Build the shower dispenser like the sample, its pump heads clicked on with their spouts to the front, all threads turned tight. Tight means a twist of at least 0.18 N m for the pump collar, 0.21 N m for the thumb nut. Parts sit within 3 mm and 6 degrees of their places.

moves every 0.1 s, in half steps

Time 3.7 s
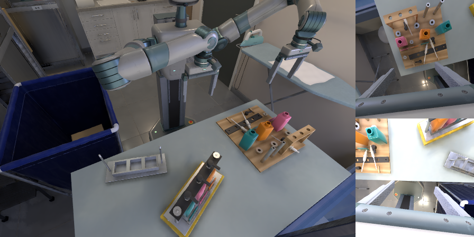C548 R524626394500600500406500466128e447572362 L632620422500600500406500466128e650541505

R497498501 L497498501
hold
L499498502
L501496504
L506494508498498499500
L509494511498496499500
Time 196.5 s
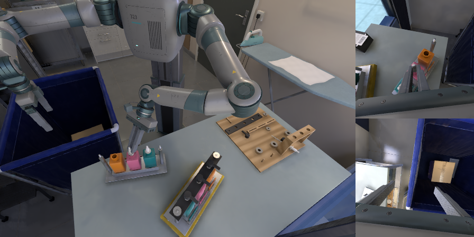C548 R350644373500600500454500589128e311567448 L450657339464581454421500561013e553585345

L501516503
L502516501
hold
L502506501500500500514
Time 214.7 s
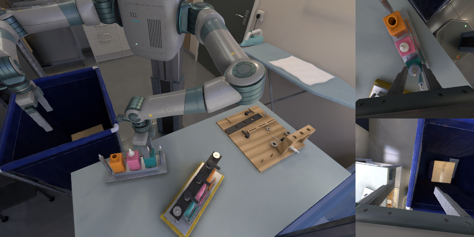C548 R350644373500600500454500589128e311566448 L467663341500600500499500600047e547567341

L504498501500350500500
L502498501500348500500
L502500501500348500500
L502500501500348500500e503522503
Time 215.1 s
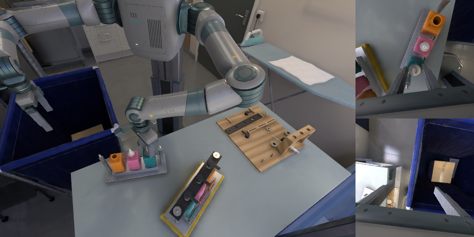C548 R350644373500600500454500589128e311566448 L467663341500600500426500567047e548570342

L501498503500350500500
L501498503500350500500
L503498503500350500500
L501498503499350502500e504526506
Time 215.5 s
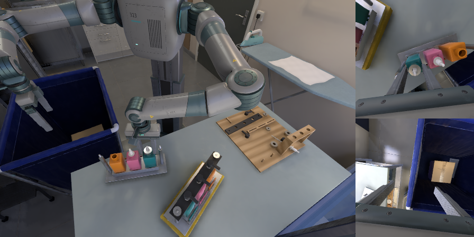C548 R350644373500600500454500589128e311566448 L467663341501600500400501502047e549574342

L502498501497350501500
L502498501497354501500e503522505
L502500501500378500500
L503500503500412500486
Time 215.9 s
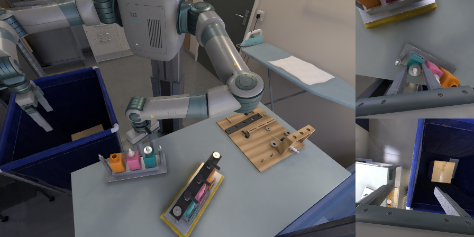C548 R350644373500600500454500589128e311566448 L467663341500600500436500424047e550577343

L501500503500464500500
L501498503500514500500
L501498503500568500500e495488496
L502498501500608500500
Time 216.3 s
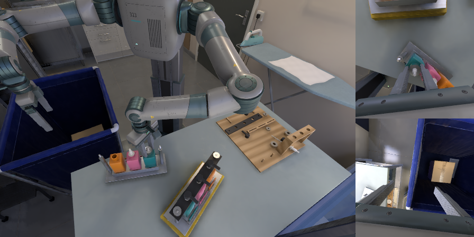C548 R350644373500600500454500589128e311566448 L467663341500600500440500420036e550578343

L502498501500634500496e492474493
L501498503500646500500
L503498503500650500500
L503498503500652500500e491476495
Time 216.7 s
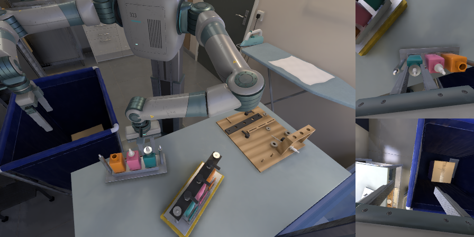C548 R350644373500600500454500589128e311566448 L467664341500600499401500483036e550574342

L503498503500652500500
L501498503501652498500
L501500503501652498500e487476494
L502500501501652498500
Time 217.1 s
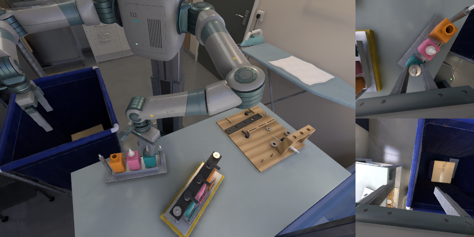C548 R350644373500600500454500589128e311566448 L467664341500600499421501561036e549571342

L502500501502650501500
L503498503502650501500e489480496
L503498503500652500500
L503498503500652500500
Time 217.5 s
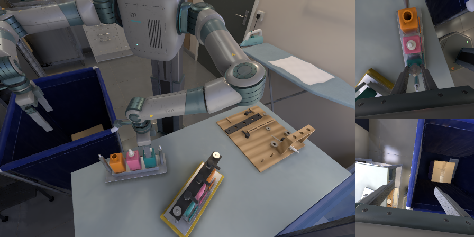C548 R350644373500600500454500589128e311566448 L467664341500600500491500600036e547567341

L501498503500652500500e490484497
L501498503501652498500
L501498503501652498500e489482496
L501498503501652498500
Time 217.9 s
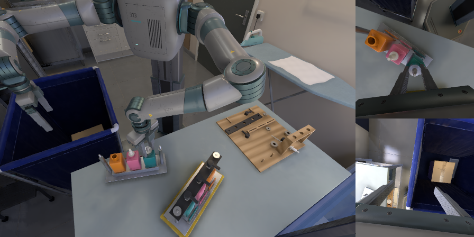C548 R350644373500600500454500589128e311566448 L467664341500600499567500574036e546564341

L503498503502652501500e490478497
L503498503502652501500
L504498501500652500500
L502498501500650500500e486482498
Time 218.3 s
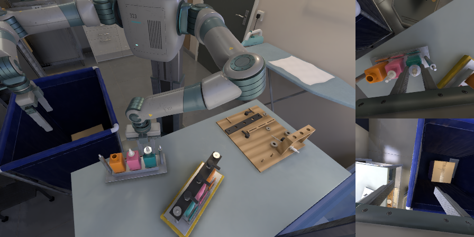C548 R350644373500600500454500589128e311567448 L467664341500600500600500500036e545561340

L502498501501650498500
L502498501501650498500
L503500503500652500500
L503500503500646500500e490486499
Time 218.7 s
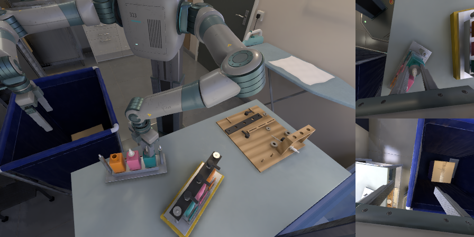C548 R350644373500600500454500589128e311566448 L467664341500600500569500427036e544559340

L503500503500620500500
L504498501500586500500
L504498501500550500500
hold
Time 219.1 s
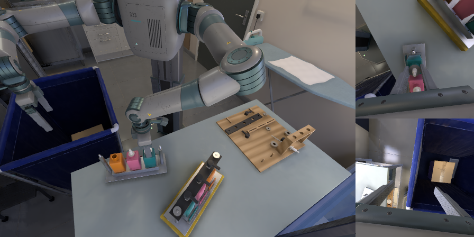C548 R350644373500600500454500589128e311566448 L467664341500600500520500402036e543557340

hold
L501498503
hold
hold
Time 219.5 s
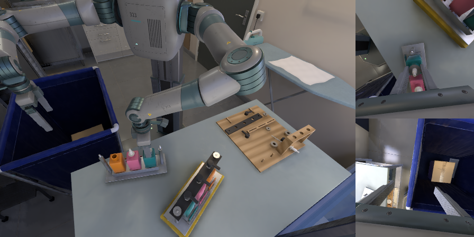C548 R350644373500600500454500589128e311566448 L467664341500600500516500401036e543557340

hold
L502498501500488500511
L502498501500468500500
L502498501500430500500
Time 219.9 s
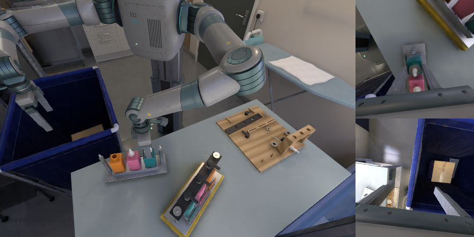C548 R350644373500600500454500589128e311566448 L467664341500600500526500403047e543557340

L503500503500394500500e503510499
L503500503500368500500
L503500503500356500500
L502498501500350500500
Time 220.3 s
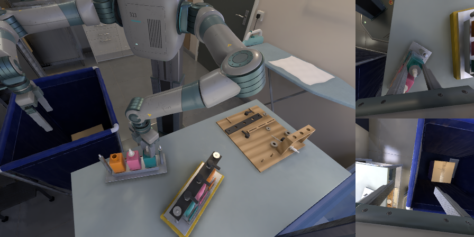C548 R350644373500600500454500589128e311566448 L467664342500600500575500434047e544559340

L502498501500348500500e504520501
L502498501500348500500
L504498501498348499500
L503500503498348499500e504520501
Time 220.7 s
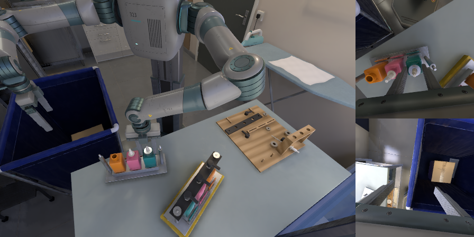C548 R350644373500600500454500589128e311566448 L467664341500600500598500521047e545562340

L501498503498348499500
L502498501499348502500e506514502
L501498503499348502500
L501498503499348502500
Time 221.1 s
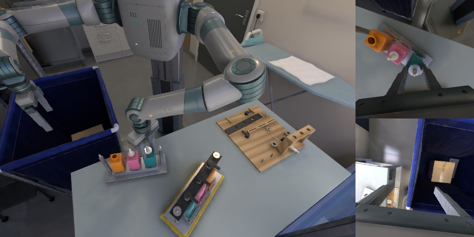C548 R350644373500600500454500589128e311566448 L467664341500600500559500581047e546564341

L501500503500348500500
L504500501500348500500e501524503
L502500501500348500500
L504498501500348500500
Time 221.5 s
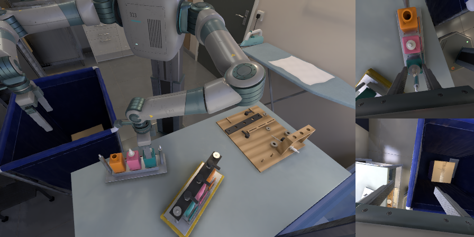C548 R350644373500600500454500589128e311566448 L467664341500600500471500596047e547568341

L502498501500348500500e501520503
L503498503500348500500
L501498503500348500500
L501498503500348500500e505522504
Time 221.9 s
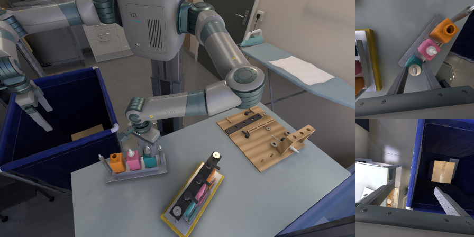C548 R350644373500600500454500589128e311566448 L467664341500600500410500543047e549571342

L501498503499348502500
L502498501500348500500
L502498501500348500500e503526505
L502500501500348500500
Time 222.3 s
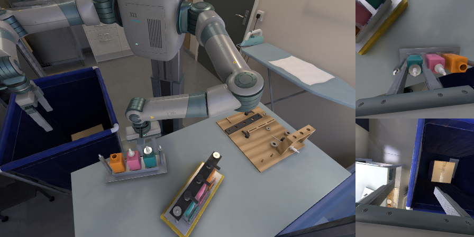C548 R350644373500600500454500589128e311566448 L467664342500600500404500472047e550575343

L502498501498354499500e501524504
L503500503498378499500
L503498503500412500486
L501498503499464502500
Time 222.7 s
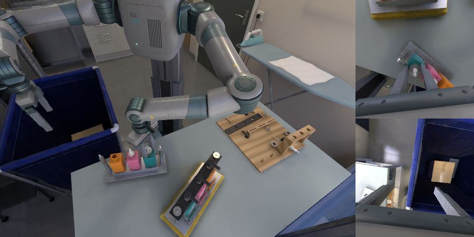C548 R350644373500600500454500589128e311566448 L467664341501600500448500415036e550579343

L502498501499514502500e496496499
L501500503500568500500
L502500501500608500500
L501500503500634500500e492474493
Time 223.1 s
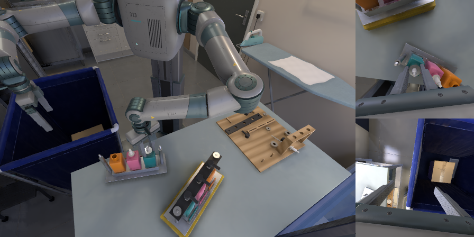C548 R350644373500600500454500589128e311566448 L467664341500600500422500438036e550577343

L501500503500646500500
L501500503500650500500
L501500503500652500500
L501500503502652501500e491478495
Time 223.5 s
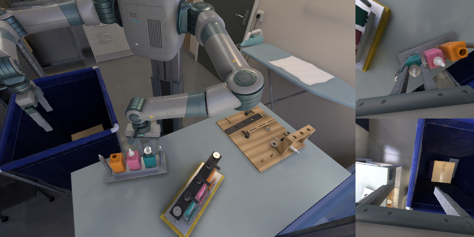C548 R350644373500600500454500589128e311566448 L467664341500600499400500504036e549574342

L503500503502652501500
L503500503500650500500
L503500503500650500500e493478496
L501500503500652500500
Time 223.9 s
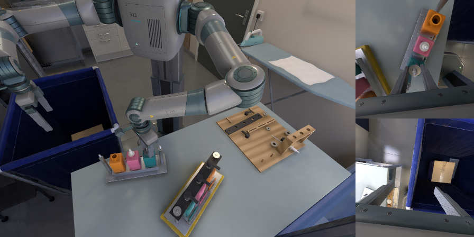C548 R350644373500600500454500589128e311566448 L467664341500600499443501582036e548570342

L501500503501652498500
L501500503501652498500e487482496
L503500503503652499500
L503498503502652501500e490480497
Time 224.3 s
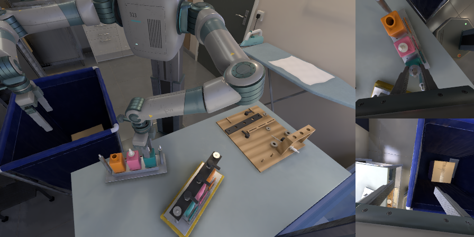C548 R350644373500600500454500589128e311566448 L467664341500600499512501599036e547567341

L503498503502652501500
L503498503500652500500
L501498503500652500500e489478496
L501498503501650498500
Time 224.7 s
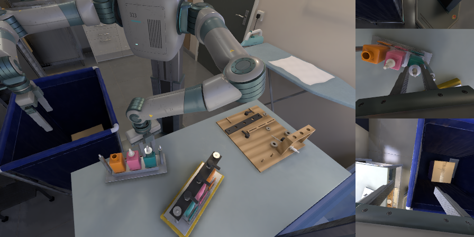C548 R350644373500600500454500589128e311566448 L467665341500600500581501558036e546564341

L502498501501650498500
L502498501501652498500
L504500501500652500500e488486498
L504500501500652500500
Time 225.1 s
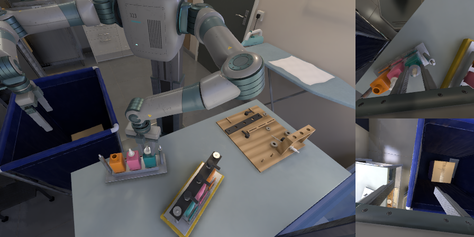C548 R350644373500600500454500589128e311566448 L467665341500600500595500470036e544561340

L504500501500652500500
L504500501500652500500e489484496
L504498501500646500500
L504498501500618500500
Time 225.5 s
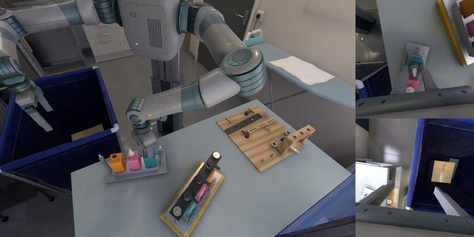C548 R350644373500600500454500589128e311566448 L467665341500600500544500410036e543558340

L501498503500586500500
L501498503500550500500
hold
hold
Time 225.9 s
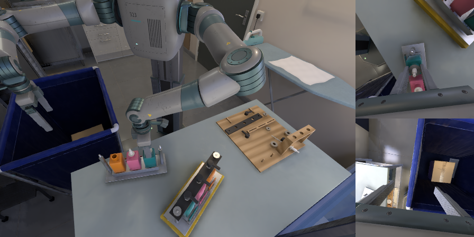C548 R350644373500600500454500589128e311566448 L467665341500600500516500401036e543557340

hold
hold
hold
L501498503500486500511
L501498503500468500500
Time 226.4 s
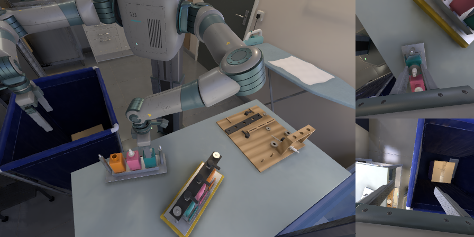C548 R350644373500600500454500589128e311566448 L467665341500600500516500401037e543557340

L504498501500434500500e498508499
L504500501500400500500
L504500501500376500500
L502500501500366500500e500514500
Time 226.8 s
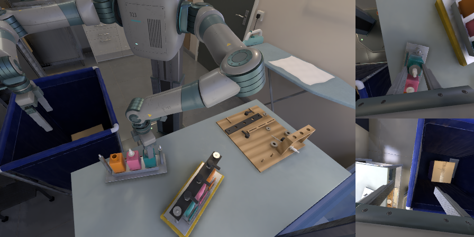C548 R350644373500600500454500589128e311566448 L467665341500600500558500419047e543559340

L502498501500362500500
L502498501500360500500
L501498503500360500500
L503498503500358500500e504516501
